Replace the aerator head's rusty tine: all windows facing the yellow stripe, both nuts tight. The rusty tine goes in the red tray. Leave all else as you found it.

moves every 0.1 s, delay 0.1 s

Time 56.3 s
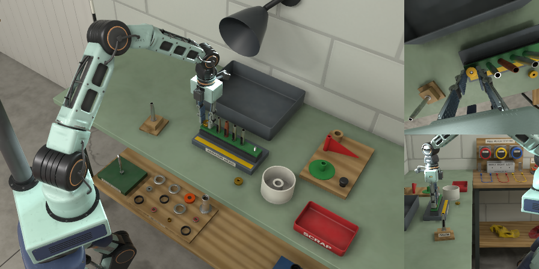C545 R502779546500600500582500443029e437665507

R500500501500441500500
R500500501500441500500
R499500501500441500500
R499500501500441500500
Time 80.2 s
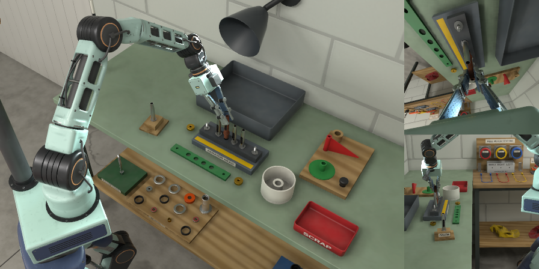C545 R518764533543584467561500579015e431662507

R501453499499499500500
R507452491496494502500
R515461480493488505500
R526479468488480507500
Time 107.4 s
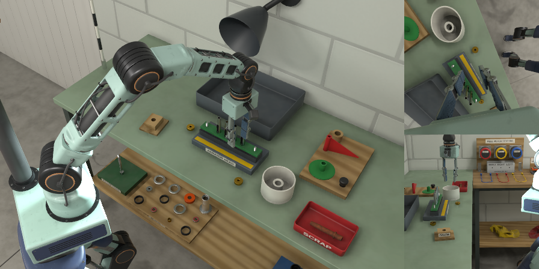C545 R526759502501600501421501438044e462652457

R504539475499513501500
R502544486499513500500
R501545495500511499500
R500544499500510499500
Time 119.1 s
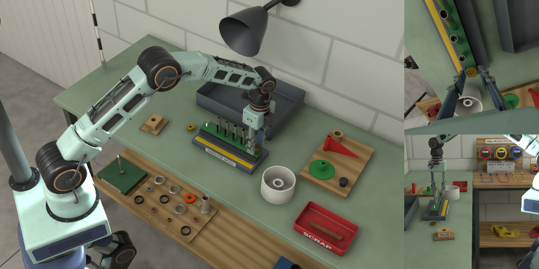C545 R543779515500600500558500581039e471671481

R500500499500442500500
R500500500500441500500
R500500500499441500500
R500501500499441500500
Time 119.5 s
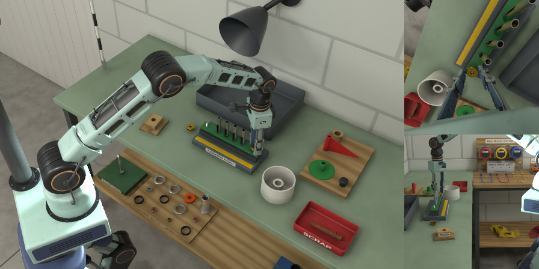C545 R543779515500600500473500596039e475671475

R500501500500441500500
R500500500500442500500
R500500500499441500500
R500500500499441500500e509507485
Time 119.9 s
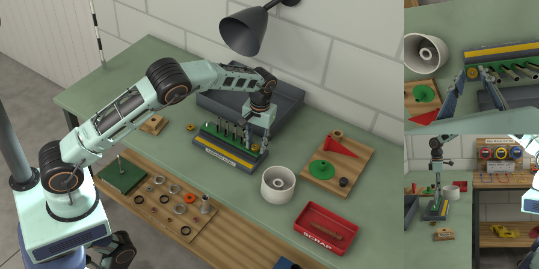C545 R543779515500600500408500539039e478673469

R500500500500441500500
R501500499500442500500
R500500500500441500500
R500500501500442500500
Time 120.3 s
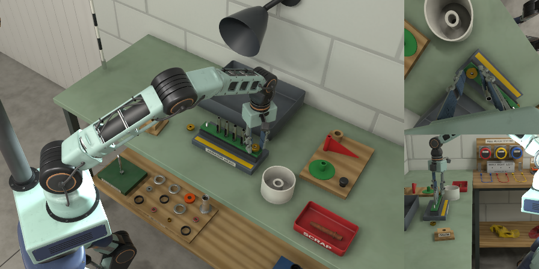C545 R543779515500600500412500452039e481675463

R500500500500442500500
R500500500500441500500
R500501500500441500500
R500500500500442500500
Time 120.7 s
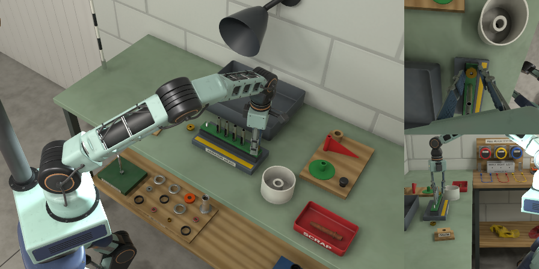C545 R543779515500600500482500402039e484679459

R500500500500441500500
R500501499500446500484e507511488
R500500500500466500500
R500500500500488500500
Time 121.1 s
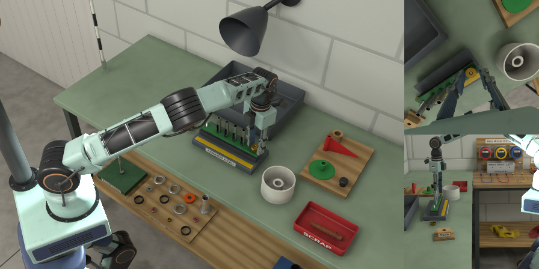C545 R543779515500600500563500423037e487683454

hold
R501500499500505499500
R501500499500526499500
R501500499500547500500
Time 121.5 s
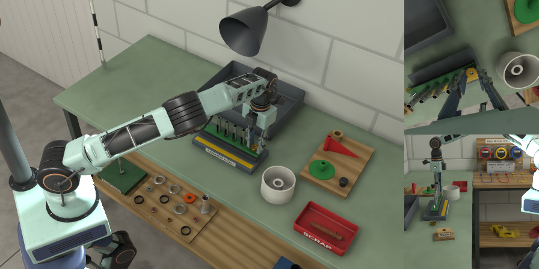C545 R543779515500600500570500428029e487683454

R501500499500557500500
R501500499500560500500
R501500499500561500500e495493509
R501500499500560500500
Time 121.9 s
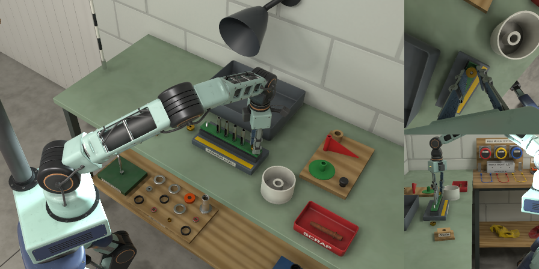C545 R543779515500600500499500400029e485679457

R501500498500559500500
R501500498500560500500
R501500498499561500500
R501500498499560500500
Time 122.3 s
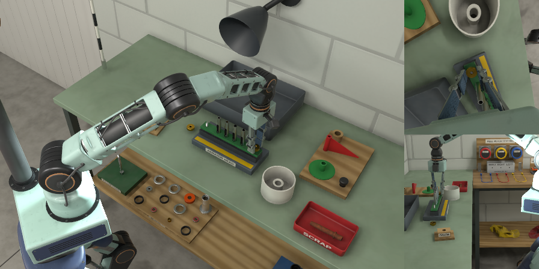C545 R543779515500600501421500438029e482676462

R501500498500561500500
R501500498500561501500
R501500498500560501500
R500499498499560500500
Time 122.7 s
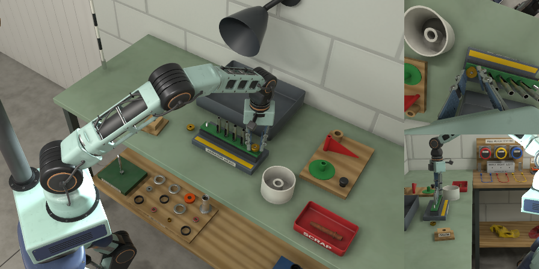C545 R543779515500600501403500522029e479674467

R500499498499560500500
R500499498500560501500
R500499498500560500500
R500499498500560500500
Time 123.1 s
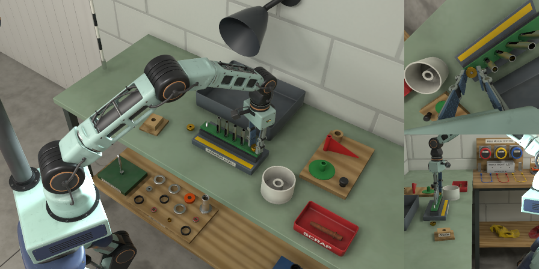C545 R543780515500600501457499590029e476672473

R500499499500560500500
R500499499500560501500e495500511
R500499499500560500500
R500499499500560500500
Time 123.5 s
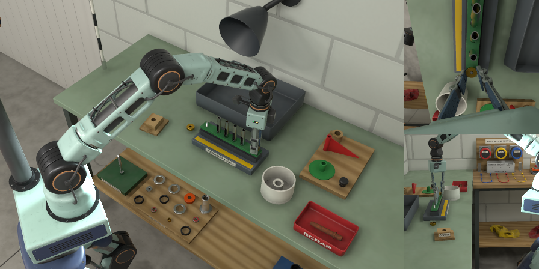C545 R543780515500600500543500590029e473672479

R500499499500560500500
R500499499500560500500
R500499499500558500500
R500500499499559500500
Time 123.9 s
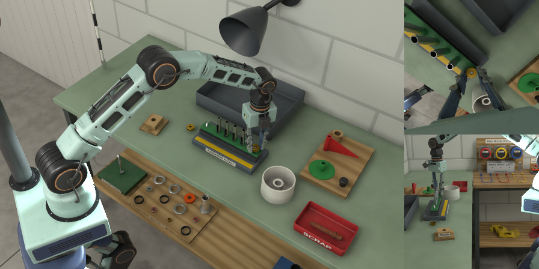C545 R543780515500600501598500522029e470672485

R500500499499559500500
R500500499500558500500
R500500499500559500500
R500500499500555500510
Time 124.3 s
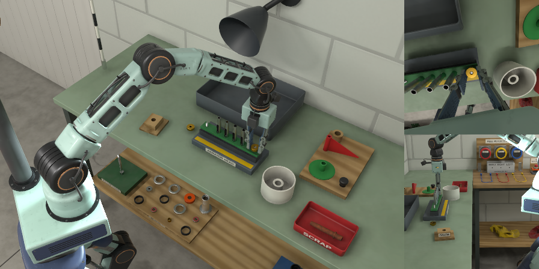C545 R543780515500600500578500438029e467674491

R500500499499533500509
R500500499499512500500
hold
R500500501
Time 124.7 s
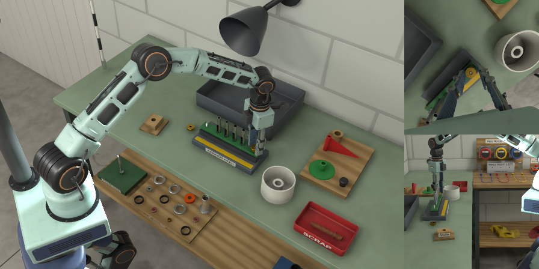C545 R543780514500600500536500407038e465675495

hold
hold
hold
R500500500500475500500
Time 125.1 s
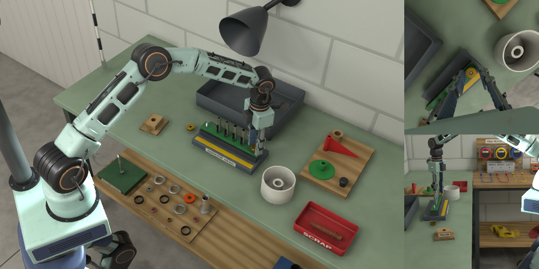C545 R543780515500600500536500407038e465675495

R500500500500451500500
R500499499500442500500
R500499500500441500500
R500500500500441500500
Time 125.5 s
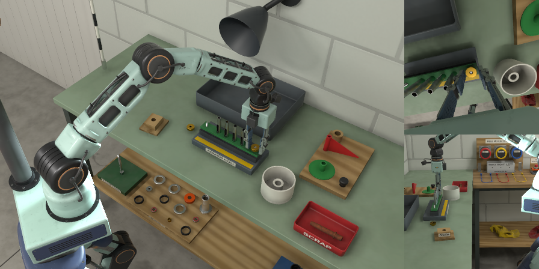C545 R543779514500600500588500452038e466674491

R500500500500442501500
R500500500500441501500
R501500500500441500500
R501500500500441500500
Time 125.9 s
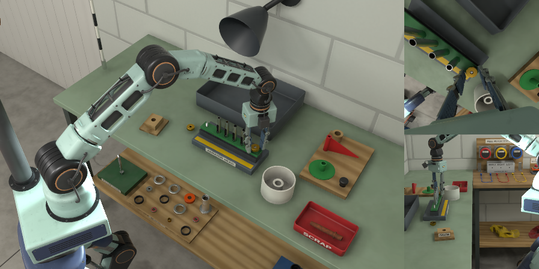C545 R543780515500600500592500539038e470672485

R500500500500441500500
R500500500500442500500
R500500500500441500500
R500500500500442500500
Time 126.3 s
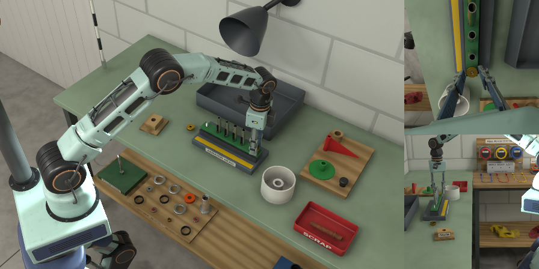C545 R543779515500600500528500596038e473672479

R500500500500441500500
R500500500500441500500
R500500500500441500500
R500500500500442500500
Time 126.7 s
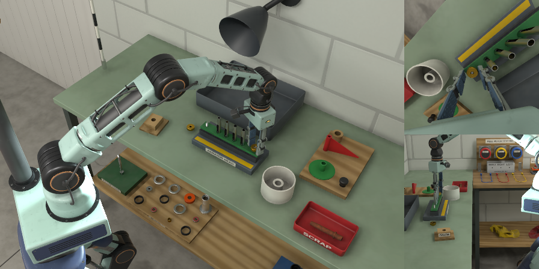C545 R543779515500600500443500582038e476672474

R500500500500441500500
R500500500500441500500
R500500500500441499500
R500500500500441499500
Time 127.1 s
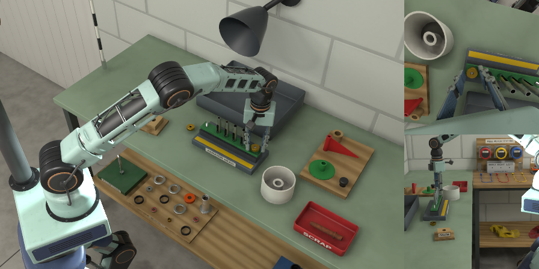C545 R543779515500600500400500507038e479674468

R500500500500441500500
R500501500499442500500
R500501500499442500500
R500500500500441500500e508509486
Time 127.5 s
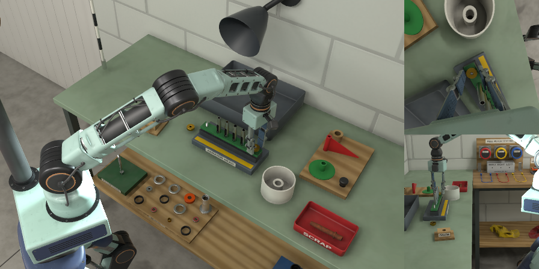C545 R543779515500600500432500427038e482676463

R500500499500440500500
R500500499500441500500
R500500501500441500500
R500500500500442500500
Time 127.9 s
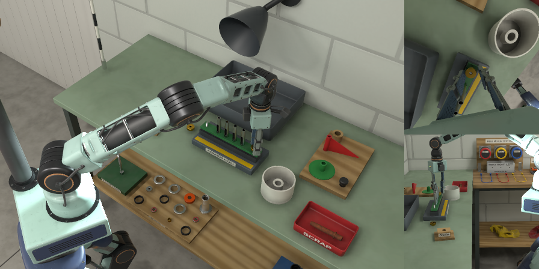C545 R543779515500600500515500401038e485679458

R500501499500446500484e507511487
R500500500501466500500
R500500500500488500500
hold
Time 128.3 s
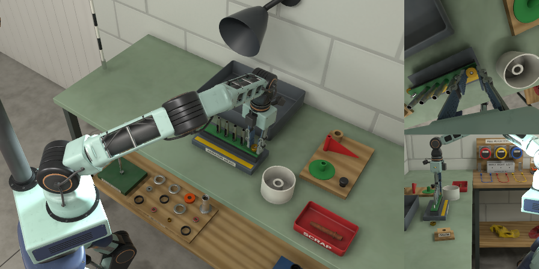C545 R543779515500600500571500429029e488683453

R501500499500505500500
R501500499500525500500
R501500499500547500500
R501500499500558500500
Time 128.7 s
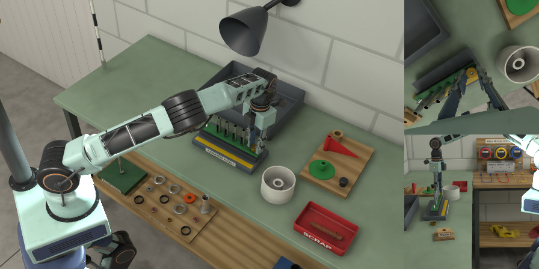C545 R543779515500600500552500414028e487683454

R501500499500560500500
R501500499500560500500
R501500498500560500500e495493509
R501500498499560500500
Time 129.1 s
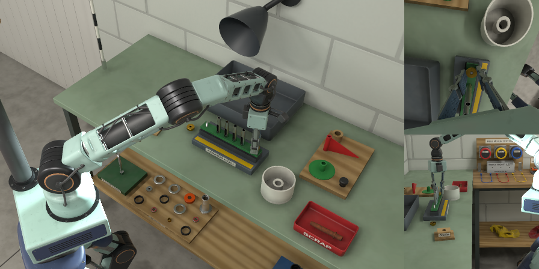C545 R543780515500600501466501406028e484679458

R501500498499559500500
R501500498500560500500
R501500498500561500500
R501500498499561501500
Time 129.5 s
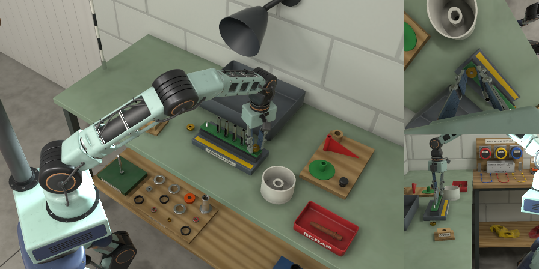C545 R543780515500600501406500467028e482676463

R501499498499560501500
R501500498499560500500
R500500498500561500500
R500500498500560500500
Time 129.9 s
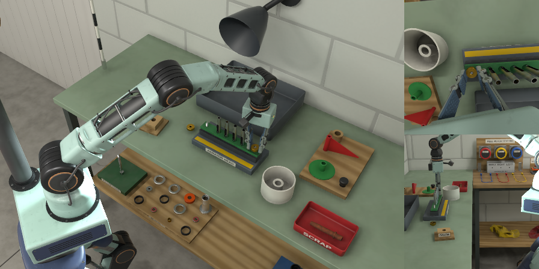C545 R543780515500600500415500553028e478673469

R500500498500560500500
R500500498500561501500
R500500498500560501500
R500500499500560500500
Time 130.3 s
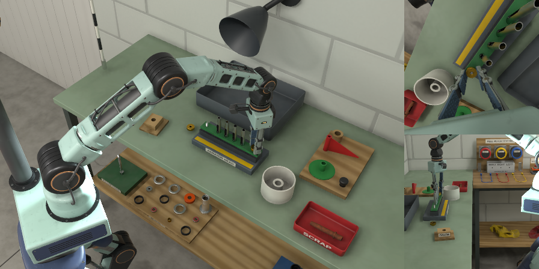C545 R543780515500600500488500599028e475672475

R500499499500561500500e494499512
R500499499500560500500
R500500499500560500500
R500500499500560500500
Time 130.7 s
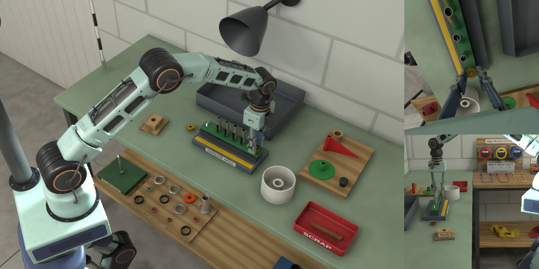C545 R543780515500600501571500571028e472672480

R500500499500559500500
R500500499499560500500
R500500499499559500500
R500500499500559500500
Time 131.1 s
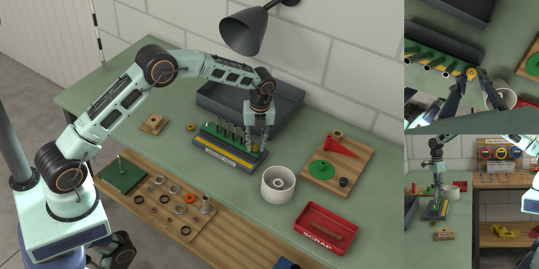C545 R543780515500600500599500489028e469673487

R500500499500558500500
R500500499500559500500
R500500499500554500510
R500500499500534500500
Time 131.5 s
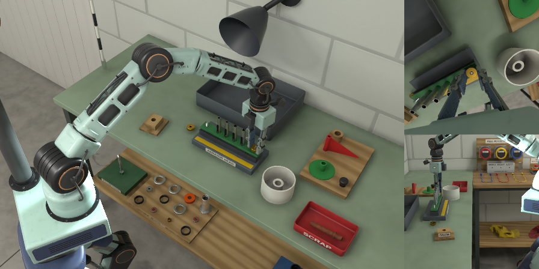C545 R543780515500600500554500416029e466674493

R500500500500512500500
hold
hold
hold
R500500500500475500500
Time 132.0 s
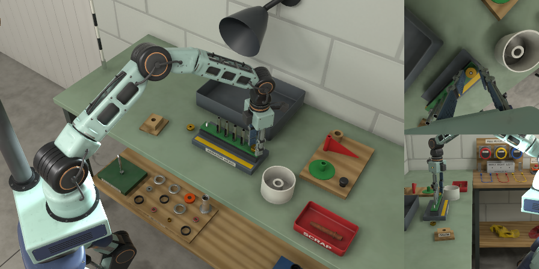C545 R543780514500600500536500407038e465675495

R500500500499451500500
R500499499499442500500
R500499501500442500500
R501500500500441500500
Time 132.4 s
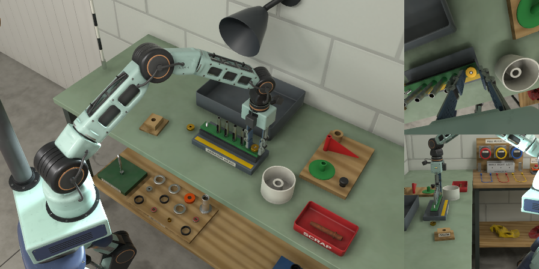C545 R543780514500600500582500442038e466674491

R500500500500441500500
R500500500500442500500
R500500500500442500500
R500500500499441500500
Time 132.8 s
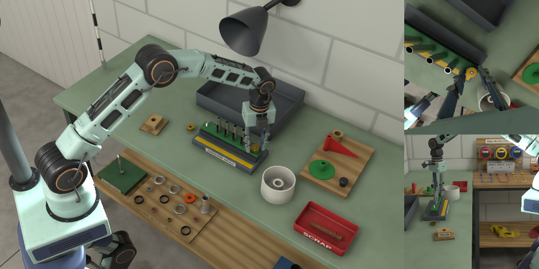C545 R543780515500600500596500527038e469672485

R500500500499441500500
R500500500500442501500
R501500500500442501500
R501500500500442500500
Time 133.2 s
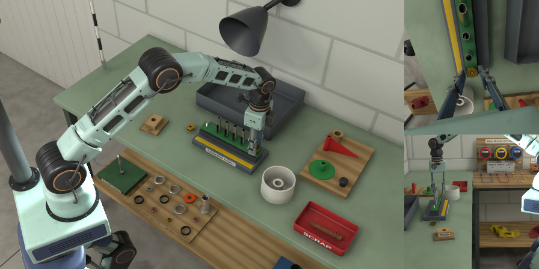C545 R543780515500600500538500592038e473672480

R500500500500442500500
R500500500500442500500
R500500500500442500500
R500500500500441500500
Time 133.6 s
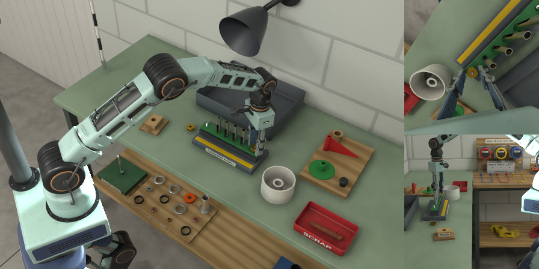C545 R543780515500600500453500588039e476672474

R500500500500441500500
R500500500500441500500
R500500500500442500500
R500500500500442500500
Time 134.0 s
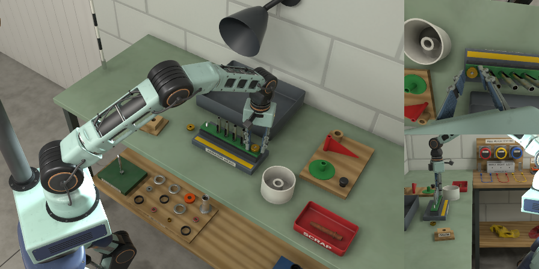C545 R543780515500600500402500518038e479674468

R500500500500441499500
R500500500500443499500
R500501500500442500500
R500501500500441500500e509510486
